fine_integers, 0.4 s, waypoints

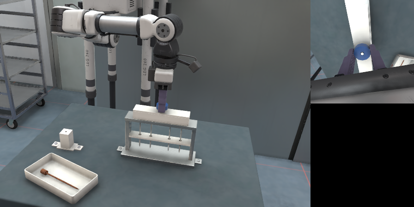R 660 383 184, 0 0 -100, 98 21 0, 33. Base. Camera 1385 561 562, -86 -24 -45, -29 96 5
65971,38298,18358,19747,24355,-5,3285,0,0,0

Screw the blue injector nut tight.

65974,38292,18376,28875,12342,138,2501,-6,-1,0
